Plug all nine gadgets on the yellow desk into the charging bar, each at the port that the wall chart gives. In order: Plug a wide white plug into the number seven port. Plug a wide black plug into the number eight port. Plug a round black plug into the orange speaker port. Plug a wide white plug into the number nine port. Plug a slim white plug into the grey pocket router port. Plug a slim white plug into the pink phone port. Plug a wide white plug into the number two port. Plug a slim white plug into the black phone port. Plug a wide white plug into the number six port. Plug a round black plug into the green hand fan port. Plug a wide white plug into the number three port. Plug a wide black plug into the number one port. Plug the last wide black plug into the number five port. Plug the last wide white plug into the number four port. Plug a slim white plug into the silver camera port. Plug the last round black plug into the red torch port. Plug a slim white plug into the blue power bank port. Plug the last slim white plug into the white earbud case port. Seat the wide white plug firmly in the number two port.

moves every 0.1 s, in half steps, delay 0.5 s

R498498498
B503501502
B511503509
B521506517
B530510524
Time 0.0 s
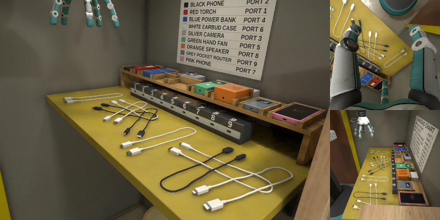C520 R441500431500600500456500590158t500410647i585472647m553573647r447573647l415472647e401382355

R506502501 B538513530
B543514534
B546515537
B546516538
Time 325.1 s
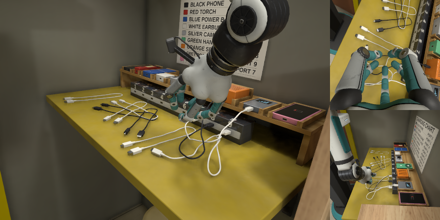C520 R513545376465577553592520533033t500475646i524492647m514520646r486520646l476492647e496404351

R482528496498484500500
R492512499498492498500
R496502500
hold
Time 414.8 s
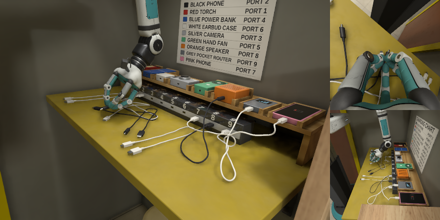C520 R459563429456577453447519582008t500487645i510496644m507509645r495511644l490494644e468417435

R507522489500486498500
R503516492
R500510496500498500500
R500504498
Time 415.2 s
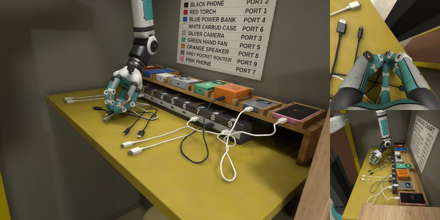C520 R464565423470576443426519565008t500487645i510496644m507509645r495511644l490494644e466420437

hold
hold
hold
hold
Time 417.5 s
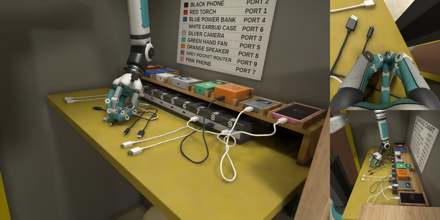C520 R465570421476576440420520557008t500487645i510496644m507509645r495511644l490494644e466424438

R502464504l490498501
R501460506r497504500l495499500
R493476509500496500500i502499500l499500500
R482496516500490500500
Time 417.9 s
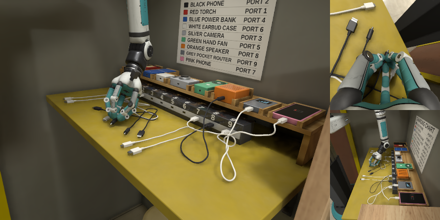C520 R465568420477577441420520557015t500484646i514495645m509512645r492513646l486494646e465420437

R471506525498486500500
R464508532500482500500
R469508527500484500500
R480506516500490500500
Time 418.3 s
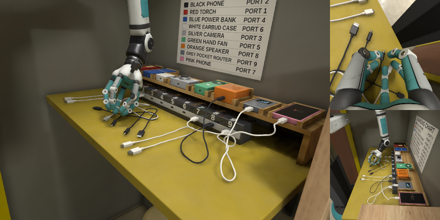C520 R465561422477577441420520557033t500476647i523493647m514519647r485520647l476492647e463414437

R491502505
hold
hold
R497506494500502502500
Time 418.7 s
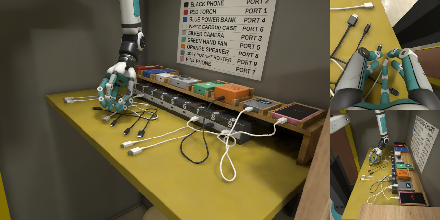C520 R459563428485577438414520547033t500476647i523492646m514520647r485520646l476493647e455416443

R495514491500504502500
R497520490502506500500
R497522488502506500500
R497518492
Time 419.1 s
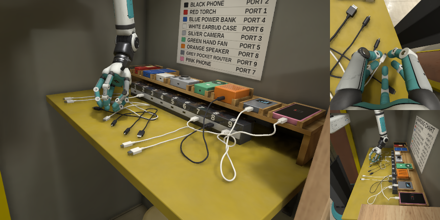C520 R457563430486577437413520544033t500476647i523492646m514520647r485520646l476493647e453417444

R500512498500502500500t500502500i499501500m498498500r501499500l502500500
R501514506t500505500i495502500m496495500r503496500l505502500
R503516510t500508500i492503500m495492499r505494500l508503500
R503514508t500506500i490503500m496495500r503492501l508504501
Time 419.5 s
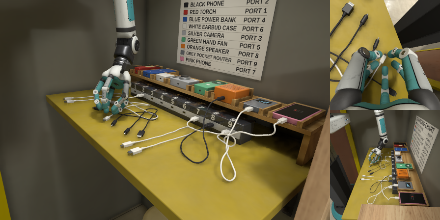C520 R457567429484577438414520547033t500476647i523492646m514520647r485520646l476493647e455421444

R502510502t500505500i495501500m497495500r498497502l501503502
R500508498t500505500i495501500m497496500r498497502l500503502
Rt500502499i497501498m497497498r496499501l499503500
R498506496t500504498i494502497m496495496r498497500l501504499
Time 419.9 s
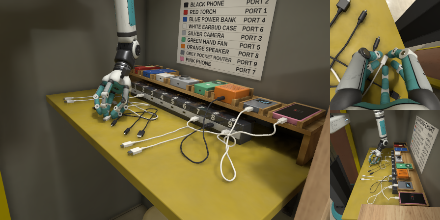C520 R457570429483577438415520548026t500479647i521493647m512517647r490518645l483492646e455424444

R498506496t500505497i494502497m495495496r498497499l502504499
Rt500505498r498497500
Rt500506497i495502498m495494497r499495499l504505498
Rt500506497
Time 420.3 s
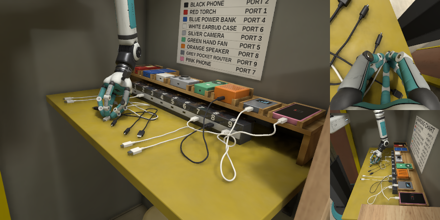C520 R457572431483577438415520548012t500485647i514495647m510512648r496511645l491494645e455425444

hold
hold
hold
hold
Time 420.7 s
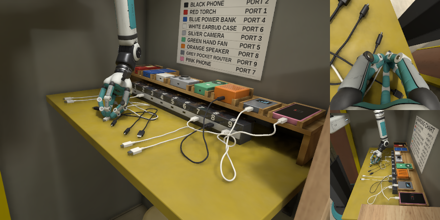C520 R457572431483577438415520548009t500486647i509496645m507510646r497510644l493494644e455426444

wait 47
R499500494
R499496494
R500490496
R500484498
R500482498t500506497i496502497m497494496r500494497
R498482496i495502497r501494497l506504496
R498480496
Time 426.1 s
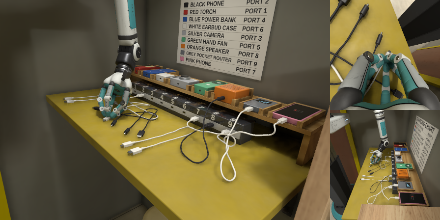C520 R457572431483577438415520548008t500486646i508496645m506509646r497510644l492495645e455425444

R500480496t500506497
R500486496
hold
hold
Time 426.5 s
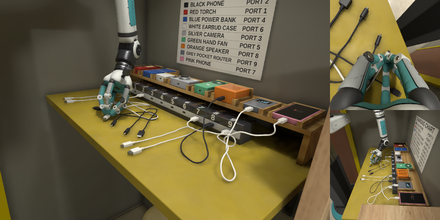C520 R457569430483577438415520548007t500487646i508497644m505509645r497510645l492496645e455422444

hold
R489494487
R477486473500502500500
R462478459
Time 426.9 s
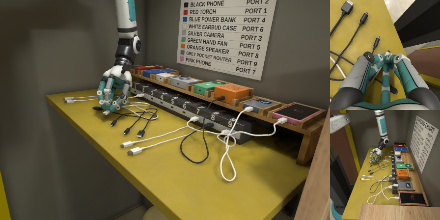C520 R457565430483577438415520548007t500487646i508497644m505509645r497510645l492496645e455419444

R453470450500502500500
R447470456500494500500
R443472469500484500500
R443474484500474500500
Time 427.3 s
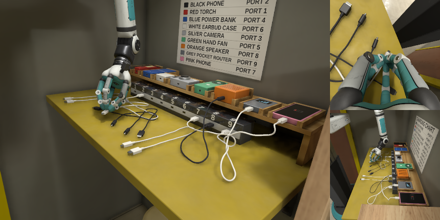C520 R455564428482577438415520549007t500487646i508497644m505509645r497510645l492496645e454417444

R445474492500466500500
R444474494500464502500
R446476496500464502500
R452478497500462500500
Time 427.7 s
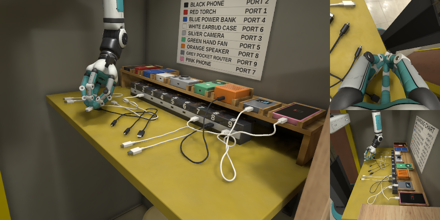C520 R443558419486577437412520544007t500487646i508497644m505509645r497510645l492496645e447409445

R458480501500464500500
R469484509500464500500
R480486516500464500500m497493496
R486488519500464500500
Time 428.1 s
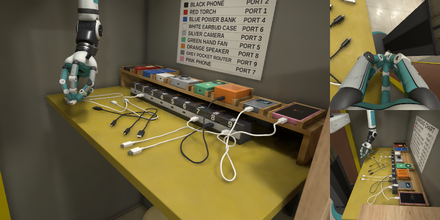C520 R432553418503577436404520519007t500487646i508497644m505509645r497510645l492496645e428403449

R488490521500464500500
R490490521500464500500
R490488521500462500500
R488488521500462500500
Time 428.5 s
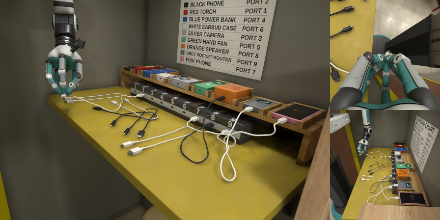C520 R425549421521577439402520491007t500487646i508497644m505509645r497510645l492496645e412400448

R488488519500464500500
R490490519500464500500
R490490519500464500500
R488488519500462500500
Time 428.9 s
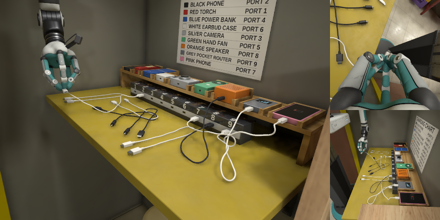C520 R423547426538577448409520464007t500487646i508497644m505509645r497510645l492496645e401398447

R488488519502462500500
R490490519502464500500
R490490519500464500500
R490488519500464500500
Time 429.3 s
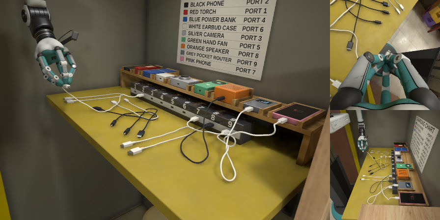C520 R421545431550576460422520440007t500487646i508497644m505509645r497510645l492496645e393396444

R490488521500462500500
R491490523500462500500
R491492525502464500500
R490492537502464500500
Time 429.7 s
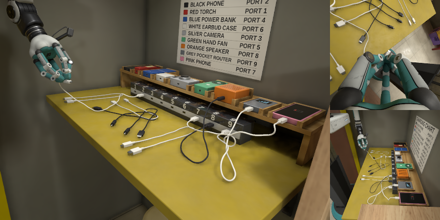C520 R418543436560577476443520421007t500487646i508497644m505509645r497510645l492496645e385394440

R491494545500462500500
R492496551500462500500
R492496553502464500500
R492496553502464500500
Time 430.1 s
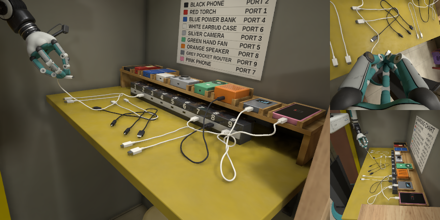C520 R416541443564577494467520408007t500487646i508497644m505509645r497510645l492496645e381391437

R490496553500462500500
R490496553500462500500
R494496554502464500500
R502498557502468500500
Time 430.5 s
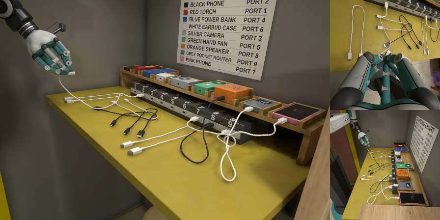C520 R414540455563577512495520402007t500487646i508497644m505509645r497510645l492496645e380391436

R510502557502472500500
R527506559502480500500
R545508563502488500500
R555510565502494500500
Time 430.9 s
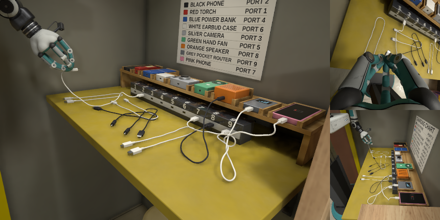C520 R412539468557577529522520405007t500487646i508497644m505509645r497510645l492496645e382390437

R557510565502496498500
R557510563502496498500
R557510563502496498500
R559512561504496498500
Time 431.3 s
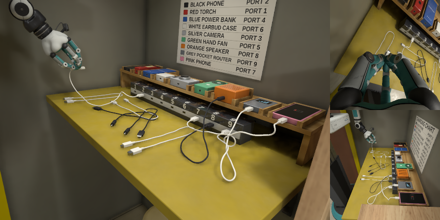C520 R417541482552576538537520409007t500487646i508497644m505509645r497510645l492496645e390392441

R559510561
R556508557502496500500
R553508550502496500500
R546504541
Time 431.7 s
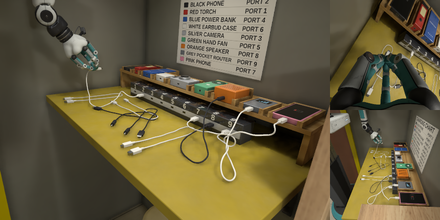C520 R430544497552575540540520411007t500487646i508497644m505509645r497510645l492496645e401397446

R535502532
R521500525
R510500517
hold
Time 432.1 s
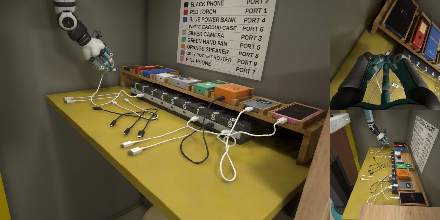C520 R443546510551575543542522412007t500487646i508497644m505509645r497510645l492496645e412403450

hold
R500496498
R500496498
hold
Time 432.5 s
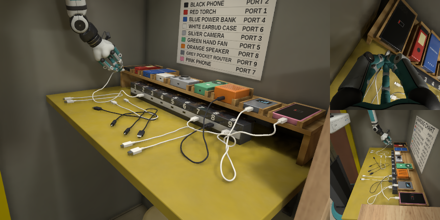C520 R448547517551575543542522412007t500487646i508497644m505509645r497510644l492496645e415406451

hold
R500498500500500502500
R502498502498500504500
R506496503497500506500
R504496502497500506500
R502496500
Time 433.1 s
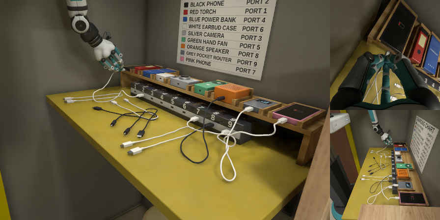C520 R448547517551575543542522412007t500487646i508497644m505509645r497510644l492496645e416406451

hold
R500498496
hold
hold
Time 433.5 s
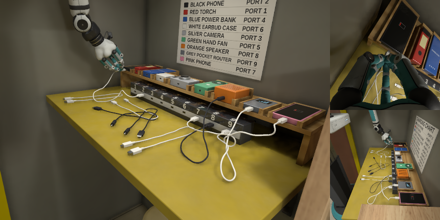C520 R449547518548577541541522412007t500487646i508497644m505509645r497510645l492496645e417405450

hold
R500498496
R501498494
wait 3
R500498500502500500500
R502498502
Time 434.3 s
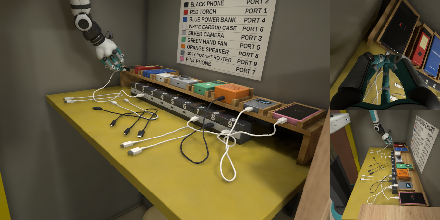C520 R449547518548577541541522412007t500487646i508497644m505509645r497510644l492496645e417405450

R504498500
hold
R504498500
R504496502
R504496500
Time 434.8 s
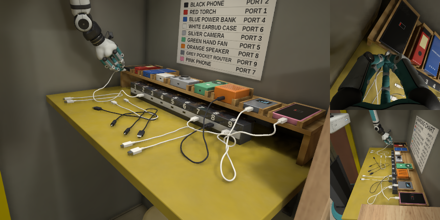C520 R449547518548577542541522412007t500487646i508497644m505509645r497510645l492496645e417406450

R504496500
R504498500
hold
hold
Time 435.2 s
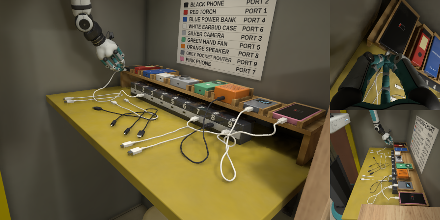C520 R450547519548577542541522412007t500487646i508497644m505509645r497510645l492496645e418406450

hold
R502494502
R504492504
R507492507502500500500
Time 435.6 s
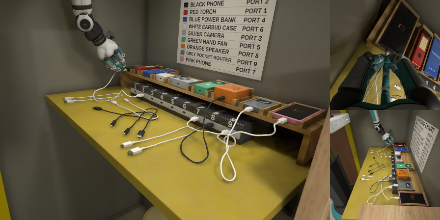C520 R450547519548577542541522412007t500487646i508497644m505509645r497510645l491496645e418406450

R509494507m497493496
R511494509r501493497
R515494512
R515494512
